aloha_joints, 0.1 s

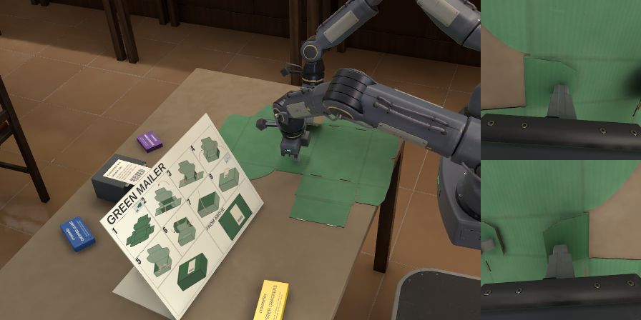R joints 13 60 1 74 -11 45 -4, 569 -237 45, 0 23 -97, -1 -97 -23, 0. L joints -11 80 15 60 -28 45 35, 571 -76 22, 0 -26 -97, 0 -97 26, 0. Torso joints 570. Base. Camera 229 1168 1093, 30 -71 -64, -94 -32 -8
[-0.197, 1.398, 0.256, 1.041, -0.487, 0.794, 0.603, 0.00, 0.225, 1.039, 0.026, 1.289, -0.194, 0.793, -0.072, 0.00, 0.570, 0.000, 0.000, 0.000]

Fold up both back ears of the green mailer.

[-0.196, 1.407, 0.255, 1.037, -0.489, 0.787, 0.601, 0.00, 0.240, 1.091, 0.039, 1.266, -0.183, 0.771, -0.084, 0.00, 0.570, 0.000, 0.000, 0.000]
